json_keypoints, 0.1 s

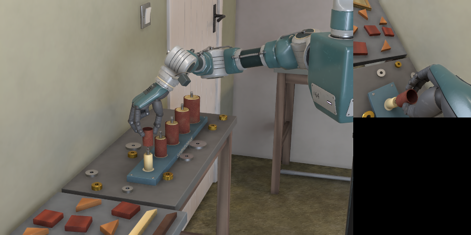R 576 -138 142, 0 0 -100, 100 3 0, 23, tips 15 25 124, 24 62 126, 6 63 125, -10 42 56, -22 42 51. Base. Camera 895 1414 752, -24 -91 -34, -97 25 0
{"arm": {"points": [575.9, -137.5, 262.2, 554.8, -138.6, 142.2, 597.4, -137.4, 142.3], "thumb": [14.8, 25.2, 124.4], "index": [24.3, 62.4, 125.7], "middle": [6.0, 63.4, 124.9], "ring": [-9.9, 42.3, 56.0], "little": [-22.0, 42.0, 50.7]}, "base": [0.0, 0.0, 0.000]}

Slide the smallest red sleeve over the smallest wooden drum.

{"arm": {"points": [575.8, -138.2, 259.6, 562.4, -138.6, 139.5, 590.3, -137.9, 139.6], "thumb": [16.5, 43.7, 119.4], "index": [22.3, 51.6, 122.0], "middle": [6.4, 56.4, 122.3], "ring": [-10.4, 41.7, 56.6], "little": [-21.4, 42.2, 51.3]}, "base": [0.1, 0.1, 0.000]}
